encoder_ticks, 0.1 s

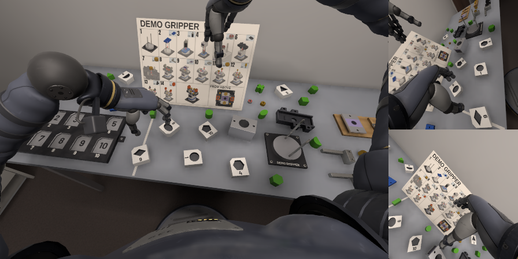R joints 108 40 -77 115 -103 97 -107, 495 -119 286, 0 0 -100, 100 0 0, 96, tips 15 -12 123, 21 106 124, 4 106 125, -13 107 122, -28 104 102. L joints 60 42 -48 133 78 -84 13, 382 68 147, 0 1 -100, -38 92 1, 70, tips 15 -4 124, 23 -89 126, 6 -89 125, -10 -40 66, -21 -39 59. Torso joints 626. Base. Camera 120 -11 504, 54 -8 -84, -15 -99 0
3272,2504,1173,3360,874,3147,828,96,15,-12,123,21,106,124,4,106,125,-13,107,122,-28,104,102,2735,2524,1496,3560,2938,1095,2192,70,15,-4,124,23,-89,126,6,-89,125,-10,-40,66,-21,-39,59,626,0,0,2048

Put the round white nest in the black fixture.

3272,2505,1173,3361,874,3146,828,96,15,-12,123,21,106,124,4,106,125,-13,107,122,-28,104,102,2686,2437,1406,3552,2875,1134,2110,70,15,-4,124,24,-89,126,6,-89,125,-10,-40,65,-21,-39,59,626,0,0,2048
